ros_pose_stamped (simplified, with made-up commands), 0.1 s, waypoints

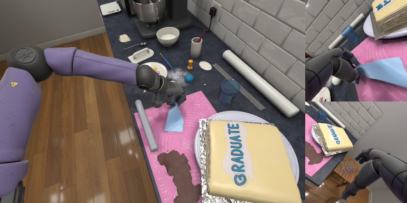R 414 11 225, 0 0 -100, 100 0 0, 83, tips 17 -11 104, 26 92 107, 7 92 107. L 560 468 47, -1 0 -100, -100 -5 1, 0, tips 18 -34 104, 26 -48 106, 7 -48 106. Camera 411 131 566, 11 59 -80, 94 -32 -11
right_pose: {position: {x: 0.4142, y: 0.0113, z: 0.2255}, orientation: {x: 0.707, y: 0.707, z: -0.001, w: 0.000}}
right_gripper: {position: 0.0826}
right_thumb: {thumb_x: 0.0167, thumb_y: -0.0108, thumb_z: 0.1042}
right_index: {index_x: 0.0263, index_y: 0.0917, index_z: 0.1066}
right_middle: {middle_x: 0.0072, middle_y: 0.0917, middle_z: 0.1066}
left_pose: {position: {x: 0.5601, y: 0.4684, z: 0.0465}, orientation: {x: 0.726, y: -0.688, z: -0.002, w: 0.003}}
left_gripper: {position: 0.0000}
left_thumb: {thumb_x: 0.0175, thumb_y: -0.0338, thumb_z: 0.1042}
left_index: {index_x: 0.0263, index_y: -0.0477, index_z: 0.1060}
left_middle: {middle_x: 0.0072, middle_y: -0.0477, middle_z: 0.1060}

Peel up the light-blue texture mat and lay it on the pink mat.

right_pose: {position: {x: 0.4143, y: 0.0112, z: 0.2254}, orientation: {x: 0.707, y: 0.707, z: 0.000, w: 0.000}}
left_pose: {position: {x: 0.5607, y: 0.4709, z: 0.0378}, orientation: {x: 0.727, y: -0.686, z: 0.004, w: -0.001}}
left_gripper: {position: 0.0003}
left_thumb: {thumb_x: 0.0185, thumb_y: -0.0428, thumb_z: 0.1006}
left_index: {index_x: 0.0263, index_y: -0.0390, index_z: 0.1017}
left_middle: {middle_x: 0.0072, middle_y: -0.0436, middle_z: 0.1039}
